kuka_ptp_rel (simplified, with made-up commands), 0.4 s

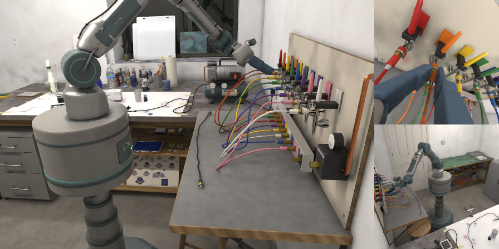R joints -35 41 93 87 -40 103, 728 293 1112, 84 -19 -51, -3 -95 31, 12. Torso joints 266. Base. Camera 543 -916 1363, -14 91 -38, 99 13 -4

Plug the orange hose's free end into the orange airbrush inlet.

PTP_REL {A1 -0.03, A2 -0.03, A3 0.04, A4 0.10, A5 0.03, A6 -0.17}
GRIP(21.6)
